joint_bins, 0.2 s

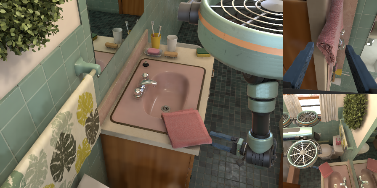R joints 65 -25 40 67 97 -91 -42, 130 -163 801, 95 -27 -17, 16 -5 99, 60. Torso joints 722. Camera 218 701 1781, 22 -72 -65, -96 -29 -1

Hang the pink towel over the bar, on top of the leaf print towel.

135 124 114 141 132 136 134 191 128
